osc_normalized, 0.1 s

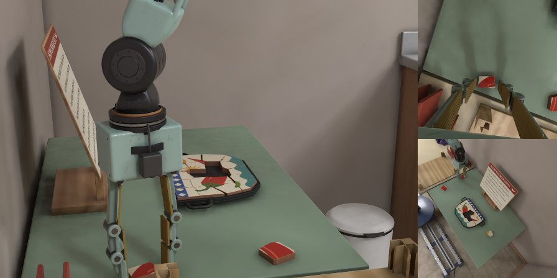R 610 369 32, 0 0 -100, -43 -90 0, 68. Base. Camera -64 1015 539, 61 -74 -30, -77 -63 -1

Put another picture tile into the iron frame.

[0.000, 0.000, 0.000, 0.000, 0.000, 0.000, 0.42, 0.000, 0.000, 0.000]
